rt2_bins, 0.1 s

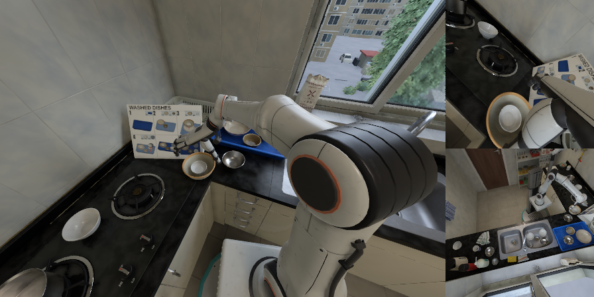R 474 328 941, 0 -9 -100, 5 99 -9, 136, tips 28 -16 175, 30 185 147, 6 185 148, -18 186 143, -44 178 118. Base. Camera 21 168 1480, 70 9 -71, 13 -99 0

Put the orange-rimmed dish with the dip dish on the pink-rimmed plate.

0 127 128 117 128 128 128 0 128 128 128 128 128 128 128 128 128 128 128 128 128 128 128 128 128 128
